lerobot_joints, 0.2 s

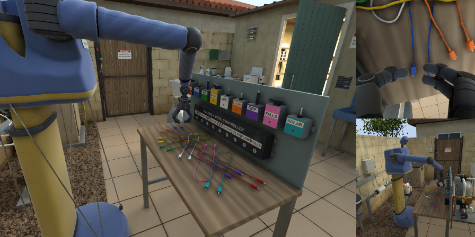R joints 87 1 -120 78 -57 6 0, 747 163 52, -5 6 -100, -98 19 6, 30, tips 0 -27 158, 15 26 160, -15 26 160. Torso joints 868. Base. Camera 278 -1074 550, 31 89 -33, 94 -33 2
{"j1.pos": 86.9, "j2.pos": 0.5, "j3.pos": -120.1, "j4.pos": 78.0, "j5.pos": -57.1, "j6.pos": 5.9, "j7.pos": 0.4, "grip.pos": 20, "thumb_x.pos": 0.0, "thumb_y.pos": -27.2, "thumb_z.pos": 158.4, "index_x.pos": 15.2, "index_y.pos": 25.5, "index_z.pos": 160.1, "middle_x.pos": -15.2, "middle_y.pos": 25.5, "middle_z.pos": 160.1, "t1.pos": 867.9, "forward.pos": 0.0, "left.pos": 0.0, "turn_left.pos": 0.0}

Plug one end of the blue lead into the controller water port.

{"j1.pos": 86.4, "j2.pos": 0.5, "j3.pos": -120.3, "j4.pos": 76.9, "j5.pos": -56.4, "j6.pos": 6.0, "j7.pos": -0.6, "grip.pos": 20, "thumb_x.pos": 0.0, "thumb_y.pos": -27.0, "thumb_z.pos": 157.9, "index_x.pos": 15.2, "index_y.pos": 25.6, "index_z.pos": 160.5, "middle_x.pos": -15.2, "middle_y.pos": 25.6, "middle_z.pos": 160.5, "t1.pos": 868.0, "forward.pos": 0.1, "left.pos": 0.0, "turn_left.pos": 0.0}
